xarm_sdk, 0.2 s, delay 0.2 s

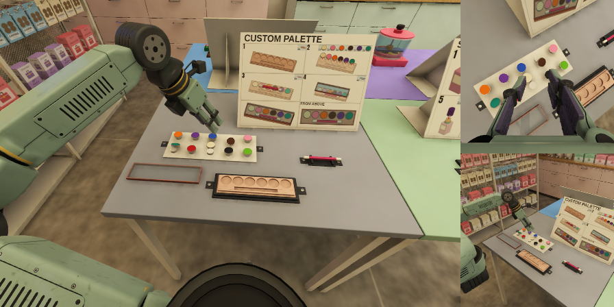R 677 99 126, 32 -34 -88, -54 -83 12, 40. Camera 236 6 473, 68 5 -73, 7 -100 0
arm.set_servo_cartesian([676.8, 99.0, 126.4, 172.4, -26.9, -29.6])
arm.set_gripper_position(283)

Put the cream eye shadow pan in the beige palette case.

arm.set_servo_cartesian([693.9, 100.9, 96.6, 173.9, -15.7, -18.0])
